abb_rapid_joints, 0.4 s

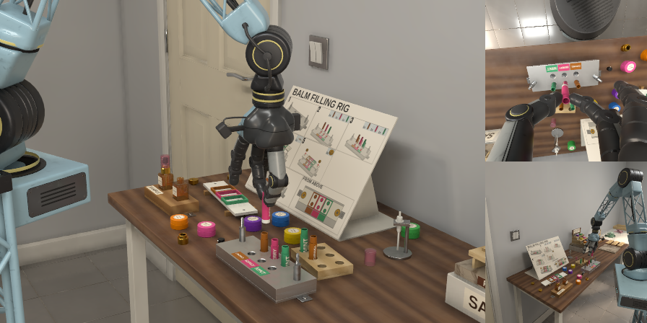R joints 64 18 8 123 2 40 -118, 350 -425 976, 4 5 -100, 50 86 6, 9, tips 0 -18 175, 30 95 176, 0 14 177, -30 96 176. Torso joints 482. Base. Camera -732 -1222 1452, 75 59 -30, 62 -79 0
MoveAbsJ [64.3,18.3,7.8,122.8,1.5,40.2,-117.8], vmax, fine, tool0;
g_MoveTo 8.7;
Set_thumb [0.0,-17.7,175.2];
Set_index [30.3,94.7,176.1];
Set_middle [0.0,14.3,176.9];
Set_ring [-30.3,95.8,176.1];
Set_torso [481.9];
Set_base [0.0,0.0,0.0];

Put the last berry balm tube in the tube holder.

MoveAbsJ [64.3,23.6,7.7,125.5,0.8,32.5,-119.6], vmax, fine, tool0;
g_MoveTo 0.0;
Set_thumb [0.0,-9.7,172.4];
Set_index [30.3,95.0,176.0];
Set_middle [0.0,3.5,172.7];
Set_ring [-30.3,95.3,176.3];
